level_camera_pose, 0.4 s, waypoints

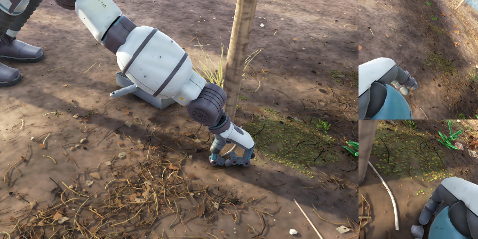R 199 745 851, -9 100 -2, 99 9 13, 14, tips 24 33 133, 26 82 135, 8 54 93. L 133 387 1502, 37 48 -80, -76 -34 -56, 119, tips 21 13 152, 30 -130 154, 6 -130 154. Camera 746, 4 57 82, 100 -7 0
R550686463491600498599509513014t500500500i500500500m500500500 L533597626537548420424466444119t500500500i500500500m500500500

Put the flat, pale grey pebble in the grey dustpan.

R549687463491600498599510513006t500505500i500493500
